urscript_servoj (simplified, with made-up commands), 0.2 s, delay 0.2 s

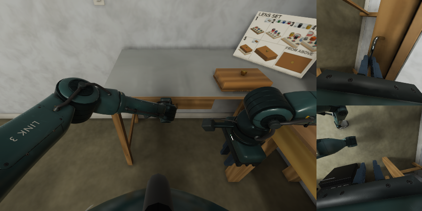R joints 105 59 -110 140 -94 79 -10, 305 -200 900, 5 -1 -100, 100 0 5, 22. L joints 82 -4 -124 62 38 -53 15, 631 -32 778, 76 1 -65, 65 1 76, 10. Torso joints 351. Base. Head 0 43. Camera 111 0 1285, 73 0 -68, 0 -100 0
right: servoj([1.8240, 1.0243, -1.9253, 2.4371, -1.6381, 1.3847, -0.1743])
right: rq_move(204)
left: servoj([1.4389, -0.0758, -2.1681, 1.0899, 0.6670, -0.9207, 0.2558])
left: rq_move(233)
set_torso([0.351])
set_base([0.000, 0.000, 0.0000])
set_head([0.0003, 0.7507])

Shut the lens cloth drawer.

left: servoj([1.4362, -0.0791, -2.1687, 1.0792, 0.6666, -0.9089, 0.2477])
left: rq_move(170)
set_base([0.000, 0.000, 0.0001])
